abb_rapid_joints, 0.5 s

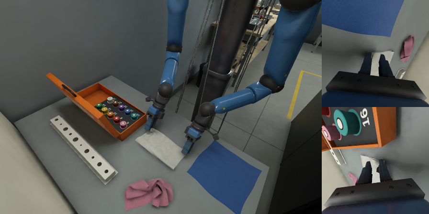R joints -29 -23 103 -22 -50 -51, 381 -120 34, 58 0 -82, -82 1 -58, 23. L joints -33 -24 103 -24 -51 -46, 367 112 33, 58 0 -82, 82 0 58, 24. Torso joints 845. Base. Camera 772 252 701, -58 -44 -69, -63 77 4
T_ROB_R: MoveAbsJ [-29.1,-23.2,102.6,-21.5,-49.8,-50.9], vmax, fine, tool0;
T_ROB_R: g_MoveTo 23.4;
T_ROB_L: MoveAbsJ [-33.3,-24.2,103.1,-24.1,-51.0,-46.2], vmax, fine, tool0;
T_ROB_L: g_MoveTo 23.7;
Set_torso [845.0];
Set_base [0.0,0.0,0.0];

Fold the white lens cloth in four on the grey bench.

T_ROB_R: MoveAbsJ [-32.5,-27.5,111.7,-22.0,-55.6,-49.2], vmax, fine, tool0;
T_ROB_L: MoveAbsJ [-37.3,-28.3,112.1,-24.6,-57.1,-44.3], vmax, fine, tool0;
Set_base [-0.1,0.0,0.0];
